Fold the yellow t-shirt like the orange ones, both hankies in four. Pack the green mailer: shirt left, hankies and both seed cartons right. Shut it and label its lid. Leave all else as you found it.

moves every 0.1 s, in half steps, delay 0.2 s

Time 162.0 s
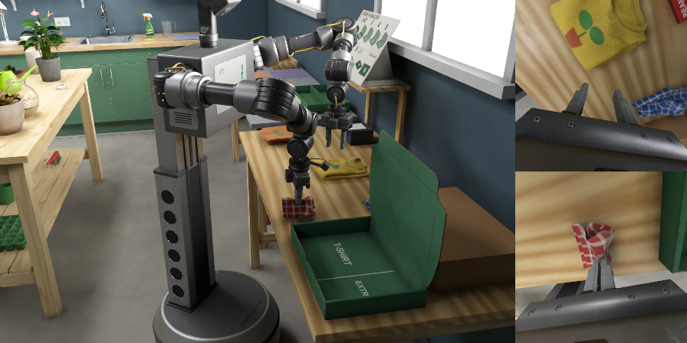C524 R529694615498599512514512402003e506589562 L570672687500600500585500448045e582573739

R502522474507500501500
R502524474507500501500
R502524474507500501500
R503524476507500501500
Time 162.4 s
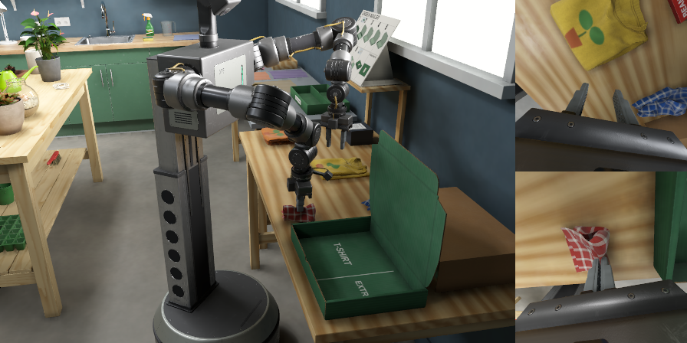C524 R529699610497598517514517403003e503593557 L570672687500600500585500448045e582572739

R503524476507500501500
R503522476507500501500
R503516476
R502510479
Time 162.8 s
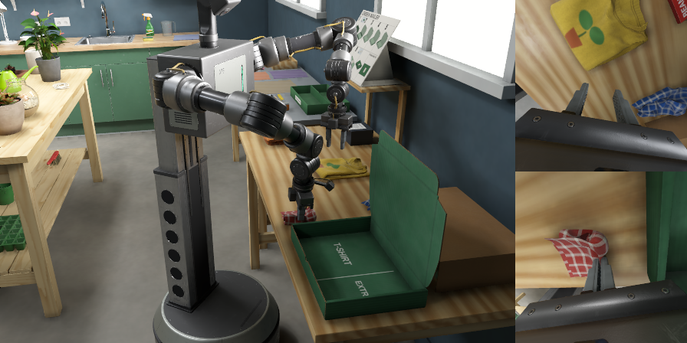C524 R530704605496597522514522404003e499597554 L570672687500600500585500448045e582572739

R503504483
R502502486
hold
hold
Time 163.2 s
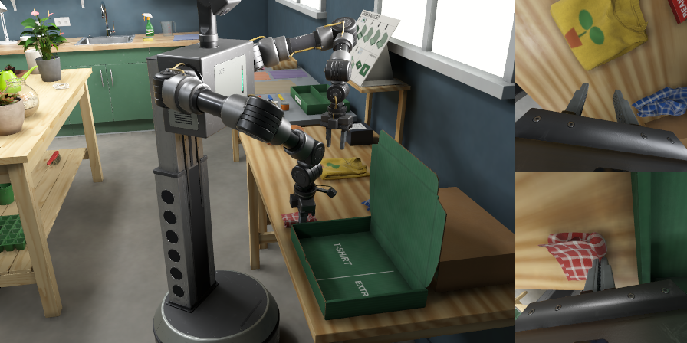C524 R531706601496597523514524404003e498598552 L570672687500600500585500448045e582572739

R500500500
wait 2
R499498498502500499510
R501498497502500499515
R500496496500500500500
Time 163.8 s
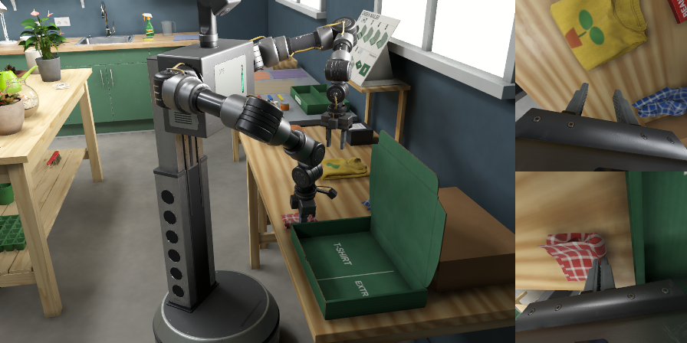C524 R531706600496597523514523404003e497598552 L570672687500600500585500448045e582572739

R501496497500500500508
R501496497
R501498497
R501498497
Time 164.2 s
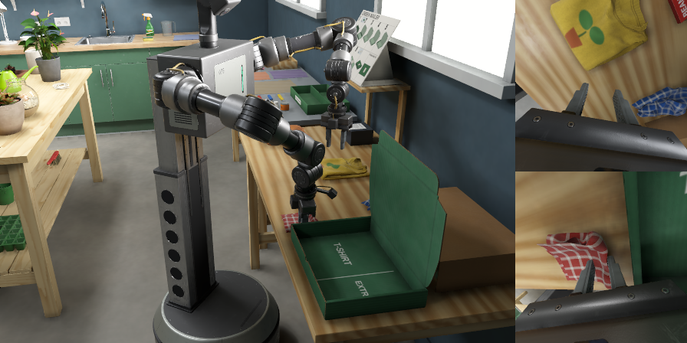C524 R531705599496597524514524404026e497598552 L570672687500600500585500448045e582572739

hold
hold
hold
R500490500496500500500
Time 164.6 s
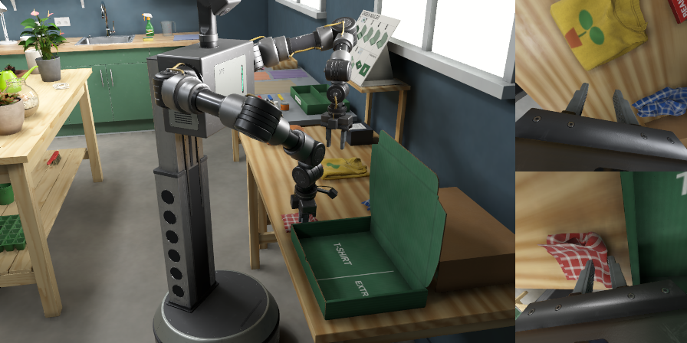C524 R531705599497597524514524404026e497598551 L570672687500600500585500448045e582572739

R499478498493500499500
R500464500490500498500
R502454499488502499503
R508448503487508500500
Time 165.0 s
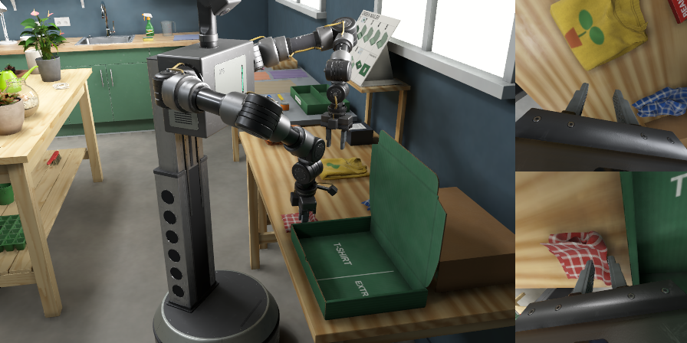C524 R531701598497598520514520403026e497594552 L570672687500600500585500448045e582572739

R514446506487516500507e517448520
R519450511488522499500e516456523
R524454512489528501504e516464523
R525460514492530502500e518474527
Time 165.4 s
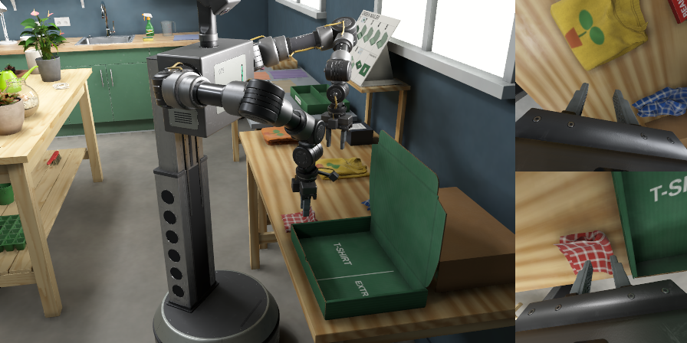C524 R534690600499599511504511401033e500584556 L570672687500600500585500448045e582572739

R528456515492532502504
R526458516492532502500
R526460516491530500503
R523464513491526500500
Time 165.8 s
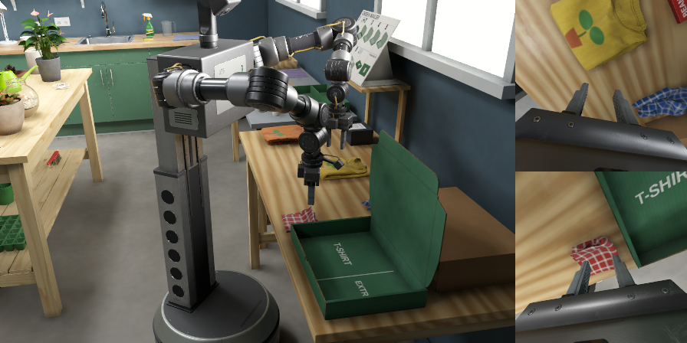C524 R539681603500600505482505402041e504579561 L570672687500600500585500448045e582573739

R519470511494522501500
R514478509496516502500
R509484504498512501500
R505490502
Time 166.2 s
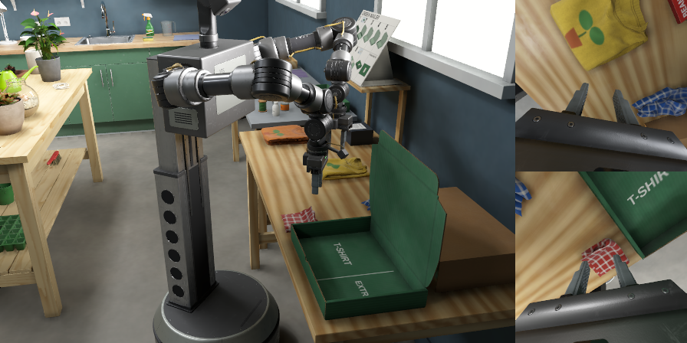C524 R543675605500600500466500406044e507575566 L570672687500600500585500448045e582573739

R503496501497502499500
R500500500
R498500501500500500500
hold
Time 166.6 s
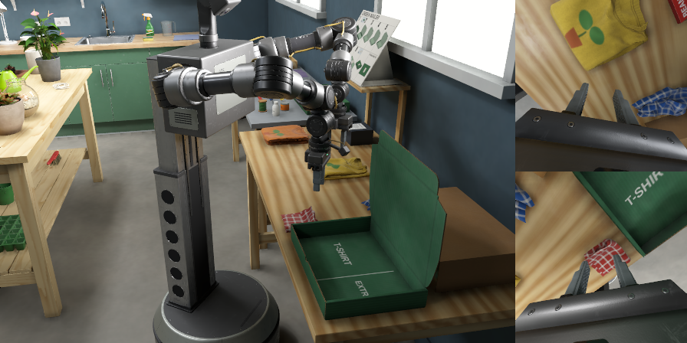C524 R544674605500600499463499407044e507574567 L570672687500600500585500448045e582573739

B501500505
B501500518
L501500502 B500500536
R503500505 B499500551
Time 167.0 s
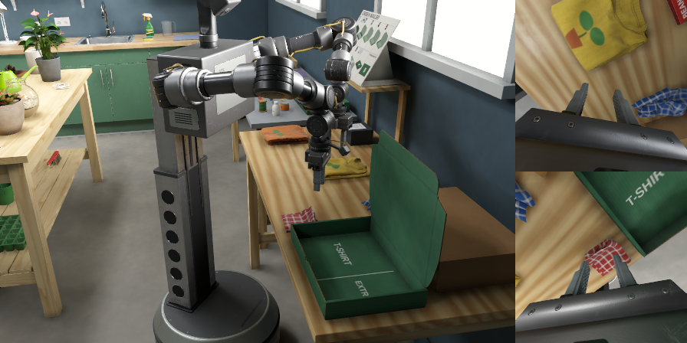C524 R546674607500600500465500406044e510574568 L570672690500600500586500450045e581573742

L500500509 B500500559
B500500561
R500500500 B500500555
B500500541
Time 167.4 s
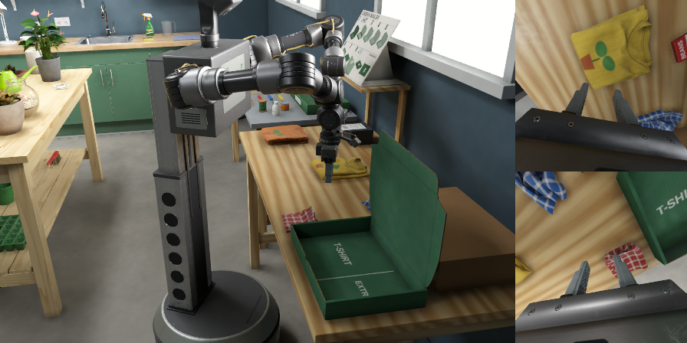C524 R558674626500600500482499402044e529574581 L567672712500600500594500465045e569573765

B500500524
R499500494 L501500494 B503500508
L501500494 B515500500
B530500499
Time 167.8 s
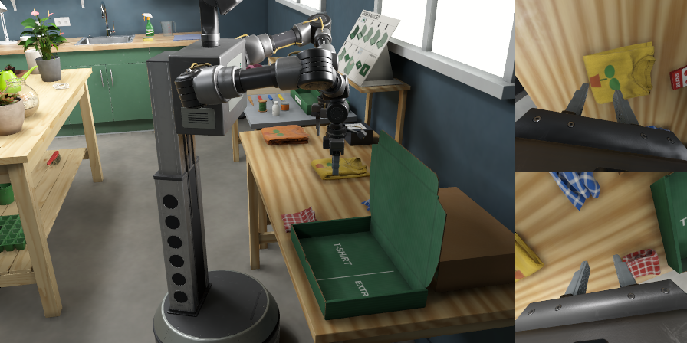C524 R562674636500600499490499401044e538574589 L565672722500600499596500473045e562573775

B542500500
L512506500 B546500500
B542500500
B531500500
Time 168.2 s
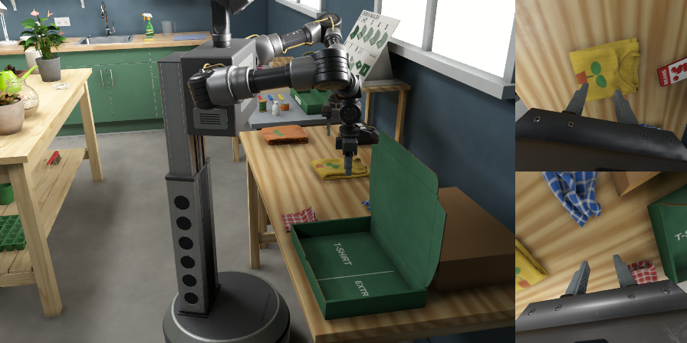C524 R579674632500600500490500401044e553574585 L582672718500600500596500473045e578573771

B514500500
hold
hold
R488494502
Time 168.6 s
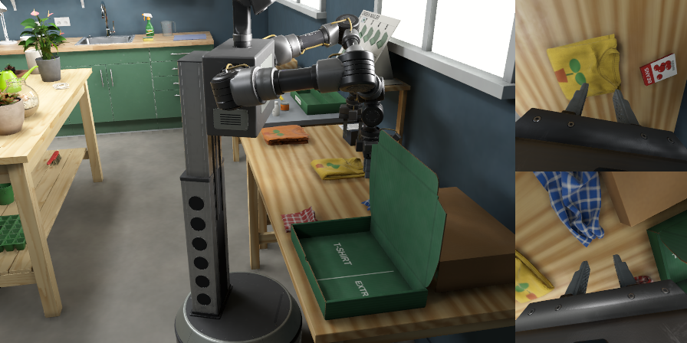C524 R588675630499600500490500401044e561574583 L591672716499600500596501473045e586572770

hold
hold
hold
hold
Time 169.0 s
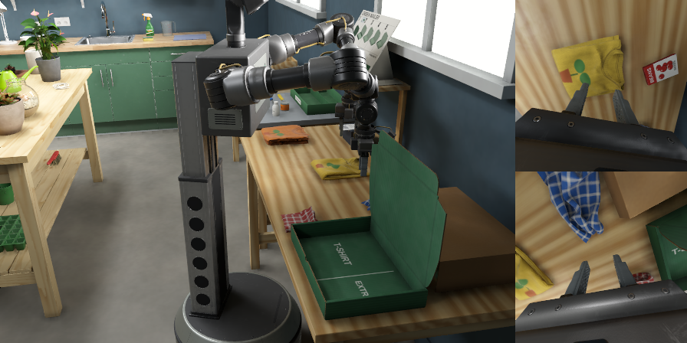C524 R586674630500600500490500401044e561574584 L589672716500600500596500473045e586573770

hold
hold
hold
R504504501500506500500 L509504492500504500500
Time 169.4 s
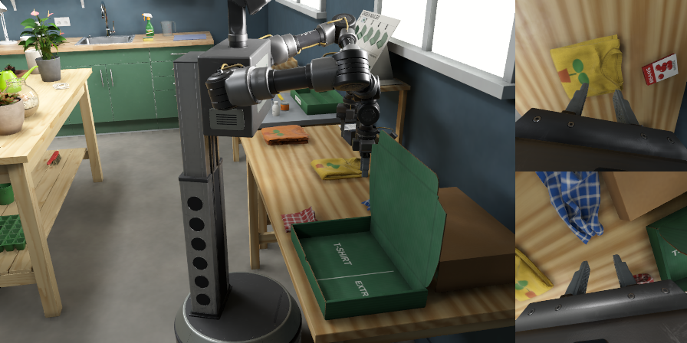C524 R586674630500600500490500401044e561574584 L588671716500600500596500473045e586573770

R503504504500510500500 L512504487500510498500
R499504506500518500500 L514502479499516496500
R498504509500524500500 L517504474499520494500
R500506510500530500500 L521506465498524492500
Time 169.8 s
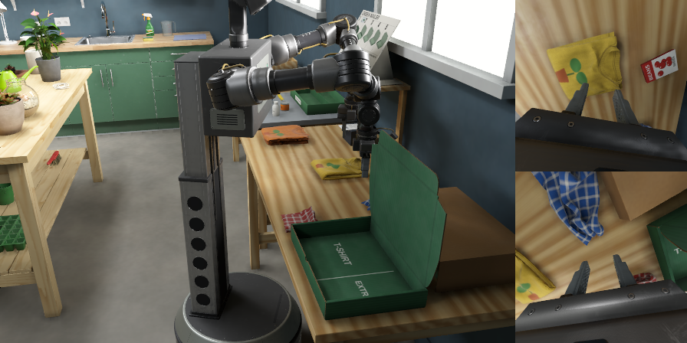C524 R586675631500600500483499402044e561575584 L591672714501600499594499467045e587573767

R502508512500534500500 L529508460498528492500
R502510512500536500500 L532510457500532492500
R500510512500538500500 L532508457500532492500
R501508514500538500500 L530506455498532490500
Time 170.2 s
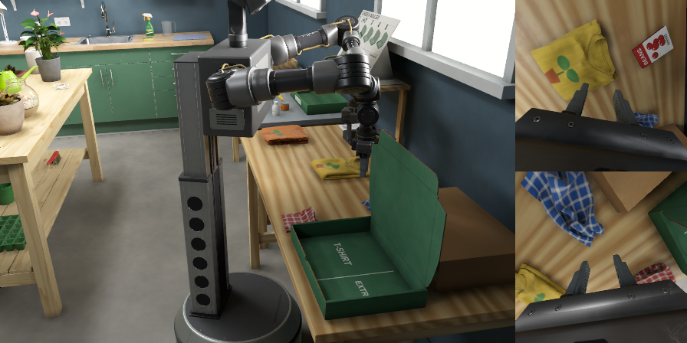C524 R587676633500600500460499408044e562578585 L596674706506600498586494449045e589574760

R499508515500538500500 L530508455498532490500
R501508514500538500500 L530508457498532492500
R503510514500538500500 L532508457498532492500e505502464
R502510512500538500500 L532508455498532490500e505502462
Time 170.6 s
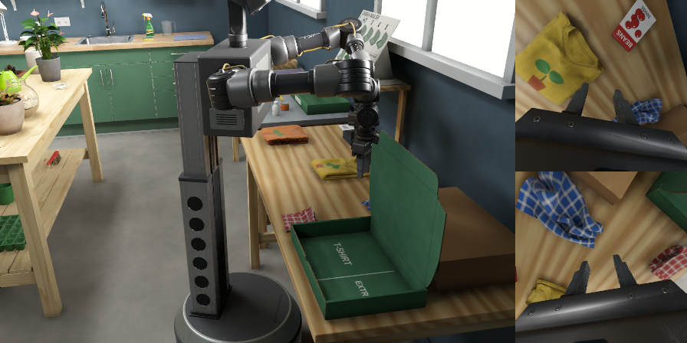C524 R587678636500600500439499421044e563581587 L602675698511599496573489433045e591575754

R500510510500536500500 L532508457498530490500
R500508510500536498500 L530508455498532490500
R500510510500536500500 L530510455498532492500
R502510510500538500500e503510505 L530512457498532492500
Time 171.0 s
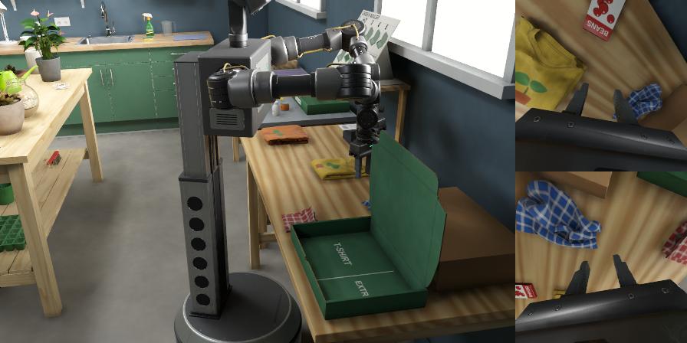C524 R587680639500600500418500442044e564585589 L609677688516598491552484416045e592577746

R504512507500538500500e503510505 L530512457498530492500
R504512507502538500500 L529512460500530490500
R504512507502538500500 L527512462502530487500
R503512505504538499500 L525512464502530487500
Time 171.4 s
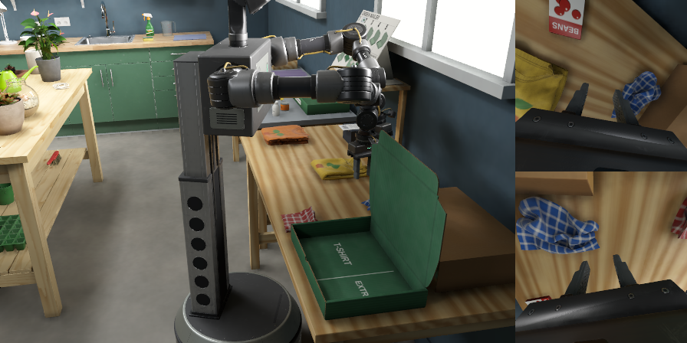C524 R588682641500600500406500467044e565588590 L616680679519597487531481407045e593579739

R503512505504536499500 L525512464504530487500
R503512504504536497500 L525512464504528487500
R505512505505538497500 L525512464504528487500
R505514503506538499500 L526514466504528487500e500524478
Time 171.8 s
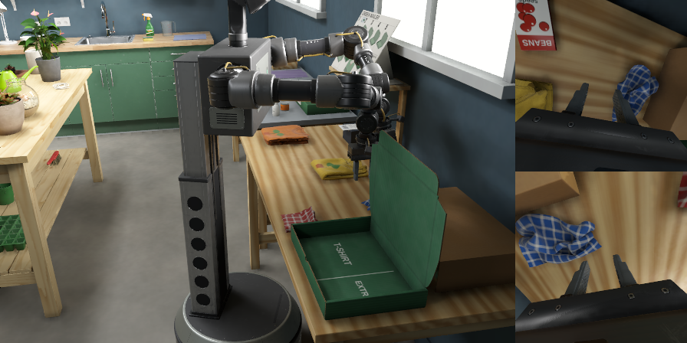C524 R588685642501600503400501493044e565592589 L621683671524596484509482402045e593581732

R504514501504538499500 L526514466505530487500e499526476
R504514501504536499500 L524514467505530487500e499524474
R505514503506538499500 L526512466504528487500e499522474
R504516501506538499500 L524516467504528487500e498528482
